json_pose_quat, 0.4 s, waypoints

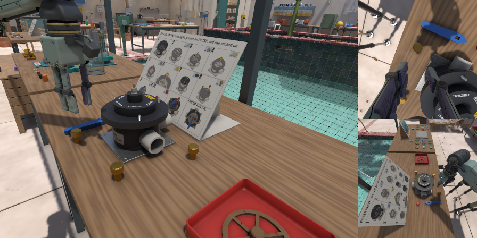R 504 55 132, 0 0 -100, 91 41 0, 37. Camera 395 -466 331, 56 69 -45, 79 -62 3
{"arm": {"position": [0.504, 0.055, 0.132], "rotation": [0.001, 0.545, 0.838, 0.000], "gripper": 0.037}}

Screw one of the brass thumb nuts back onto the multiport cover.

{"arm": {"position": [0.492, 0.085, 0.082], "rotation": [0.001, 0.329, 0.944, 0.000]}}
